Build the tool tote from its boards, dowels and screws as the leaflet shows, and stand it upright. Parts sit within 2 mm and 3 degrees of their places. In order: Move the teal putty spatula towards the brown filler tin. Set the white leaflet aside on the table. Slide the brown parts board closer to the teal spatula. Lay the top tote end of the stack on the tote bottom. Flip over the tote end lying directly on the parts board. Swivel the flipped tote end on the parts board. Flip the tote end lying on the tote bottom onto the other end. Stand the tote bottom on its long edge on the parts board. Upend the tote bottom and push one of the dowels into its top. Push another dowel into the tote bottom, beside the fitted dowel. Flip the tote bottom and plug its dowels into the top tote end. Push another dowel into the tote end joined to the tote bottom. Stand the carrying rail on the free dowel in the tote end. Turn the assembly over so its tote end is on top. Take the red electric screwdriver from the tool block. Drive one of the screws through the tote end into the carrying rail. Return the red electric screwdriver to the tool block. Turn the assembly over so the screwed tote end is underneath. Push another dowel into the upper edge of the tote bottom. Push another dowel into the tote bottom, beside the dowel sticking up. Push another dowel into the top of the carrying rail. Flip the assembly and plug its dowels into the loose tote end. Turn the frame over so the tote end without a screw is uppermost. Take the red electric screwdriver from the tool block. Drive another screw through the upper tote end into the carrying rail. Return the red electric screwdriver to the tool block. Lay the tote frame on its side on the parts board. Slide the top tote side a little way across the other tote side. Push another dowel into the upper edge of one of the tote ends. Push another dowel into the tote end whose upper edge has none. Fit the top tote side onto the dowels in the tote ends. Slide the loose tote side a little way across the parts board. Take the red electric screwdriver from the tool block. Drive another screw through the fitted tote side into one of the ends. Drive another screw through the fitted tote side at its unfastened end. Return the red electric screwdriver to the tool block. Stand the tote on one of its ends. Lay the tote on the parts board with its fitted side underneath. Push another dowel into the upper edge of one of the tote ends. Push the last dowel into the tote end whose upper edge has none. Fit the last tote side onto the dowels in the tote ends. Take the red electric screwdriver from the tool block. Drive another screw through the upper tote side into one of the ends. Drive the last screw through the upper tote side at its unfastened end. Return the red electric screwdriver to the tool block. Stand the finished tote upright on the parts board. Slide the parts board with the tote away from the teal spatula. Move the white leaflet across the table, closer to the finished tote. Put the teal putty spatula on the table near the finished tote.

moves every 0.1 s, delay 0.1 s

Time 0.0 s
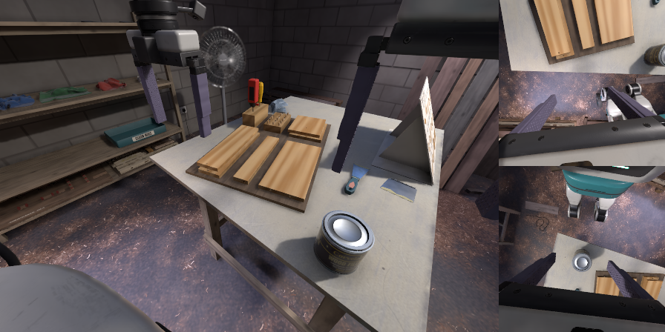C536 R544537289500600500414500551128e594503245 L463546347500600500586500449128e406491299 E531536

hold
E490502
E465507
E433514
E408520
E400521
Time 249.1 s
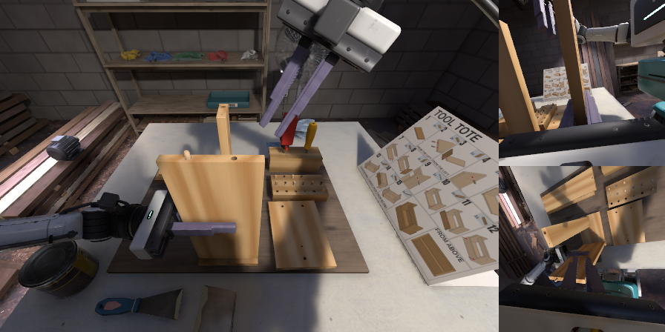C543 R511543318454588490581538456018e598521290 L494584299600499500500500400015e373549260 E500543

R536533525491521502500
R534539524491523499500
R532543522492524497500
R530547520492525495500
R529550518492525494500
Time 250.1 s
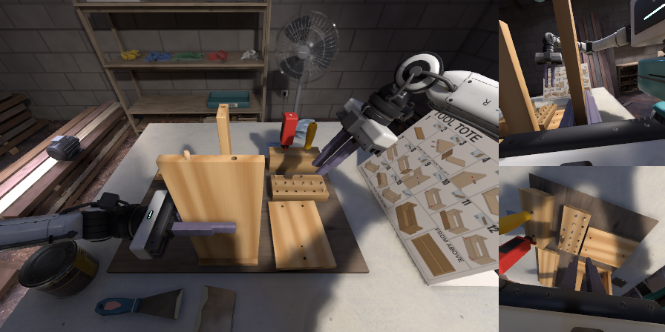C543 R547591342459591505511510401018e617540277 L494584299600499500500500400015e373549260 E500543

R525544515494522494500
R519533511495517495500
R511520507497511497500
R506509503
hold
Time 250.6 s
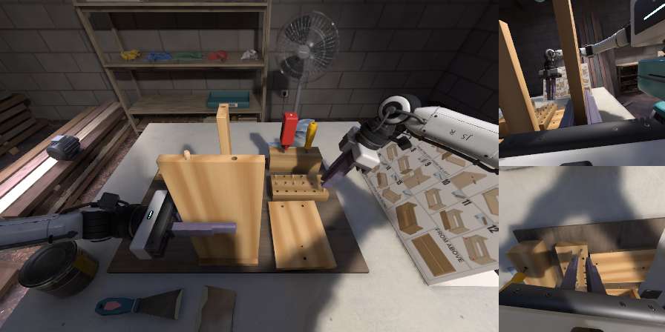C543 R559611348470595507476500403018e616545278 L494584299600499500500500400015e373549260 E500543

hold
hold
hold
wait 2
R499503500
R499507500
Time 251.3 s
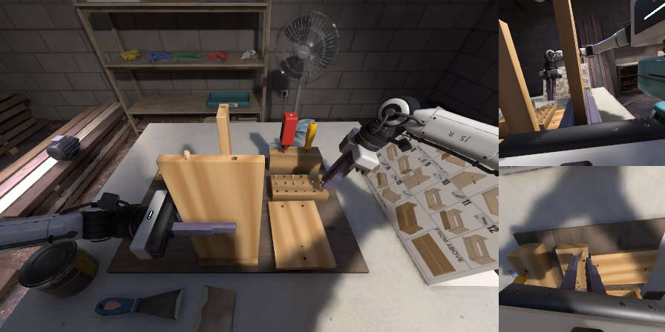C543 R560612349470595508475500403018e616546278 L494584299600499500500500400015e373549260 E500543

R500512500
R500514501
R500513501
R499510500
hold
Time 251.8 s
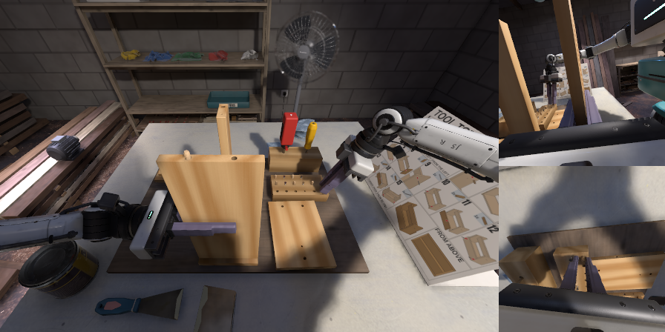C543 R560618349470595508475500403018e616548278 L494584299600499500500500400015e373549260 E500543

hold
R500500500
R500500500500501500482
hold
hold
hold
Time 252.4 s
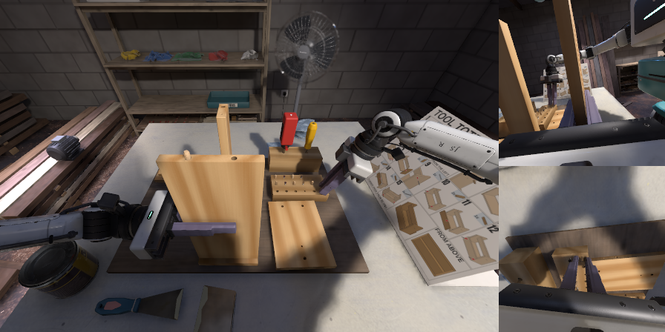C543 R559618349470595508474500403018e616548278 L494584299600499500500500400015e373549260 E500543

hold
hold
R500499501
R500495501
R500491500
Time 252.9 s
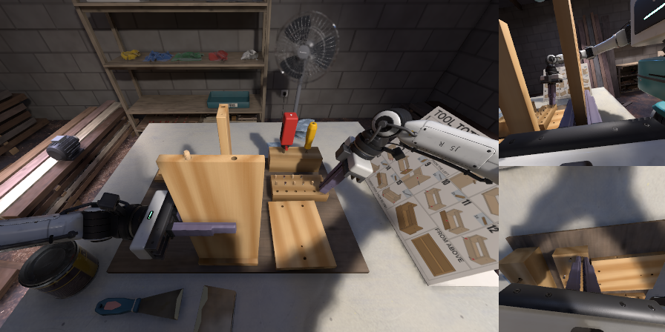C543 R559618349470595508474500403006e616548278 L494584299600499500500500400015e373549260 E500543

R500488500
R500489500
hold
hold
hold
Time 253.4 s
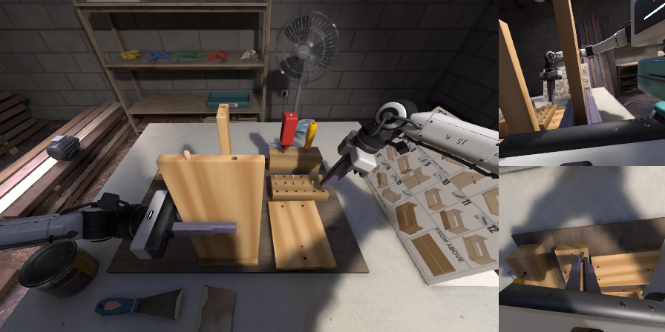C543 R559613349470595508474500403006e616547278 L494584299600499500500500400015e373549260 E500543

hold
R500497500
R500492500
R499484499500499500500
R495477498500497501500
R487469495500495502500e498486504
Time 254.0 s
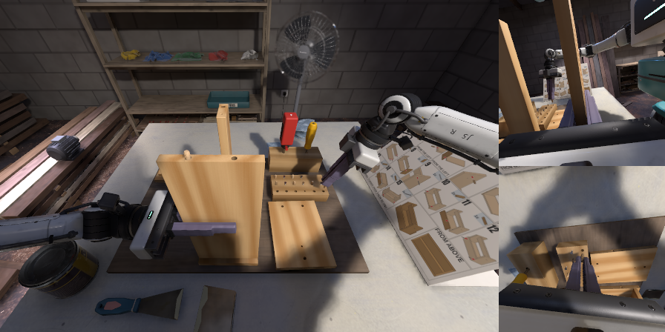C543 R559608348470595508475500403006e616545278 L494584299600499500500500400015e373549260 E500543

R479462491499493503500
R472455487499490503500
R467451485499488504500
R465450484498487504500
R464450483498486505500
